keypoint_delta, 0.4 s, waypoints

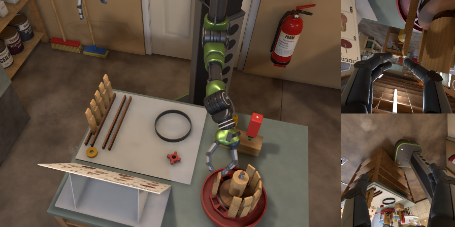R -395 1002 1429, 29 95 -11, 67 -12 73, 126, tips 0 -75 146, 12 74 147, -12 74 147. L 165 1026 534, -30 49 -81, 95 14 -27, 25, tips 0 21 145, 12 -21 147, -12 -21 146. Base. Camera 1233, 0 80 60, 100 0 0

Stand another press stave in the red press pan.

R500500501500500499500500499i500500500 L429474563493485491498440475t500500500i500499500m500499500 B500500500
